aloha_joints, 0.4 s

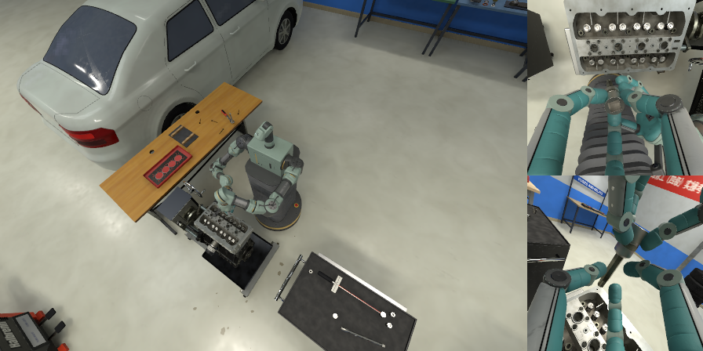R joints 37 34 -44 134 27 -52 144, 521 -24 1139, 74 67 0, 67 -74 -4, 25, tips 0 -21 146, 18 10 147, -18 10 146. L joints 99 8 -67 77 145 -139 -119, 530 -11 1195, 7 -10 -99, 45 -88 12, 17, tips 0 15 145, 15 -10 144, -13 -9 145. Torso joints 417. Base. Camera 759 556 2515, -37 -33 -87, -55 83 -9
[1.733, 0.143, -1.176, 1.342, 2.532, -2.432, -2.075, 0.12, 0.000, 0.015, 0.145, 0.015, -0.010, 0.144, -0.013, -0.009, 0.145, 0.642, 0.594, -0.768, 2.334, 0.476, -0.899, 2.519, 0.18, 0.000, -0.021, 0.146, 0.018, 0.010, 0.147, -0.018, 0.010, 0.146, 0.417, 0.000, 0.000, 0.000]

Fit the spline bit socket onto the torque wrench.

[1.731, 0.147, -1.171, 1.337, 2.536, -2.422, -2.173, 0.01, 0.002, -0.002, 0.135, -0.016, 0.007, 0.120, 0.014, 0.002, 0.127, 0.658, 0.575, -0.775, 2.310, 0.479, -0.900, 2.513, 0.18, 0.000, -0.021, 0.146, 0.018, 0.011, 0.146, -0.018, 0.010, 0.146, 0.416, 0.000, 0.000, 0.000]
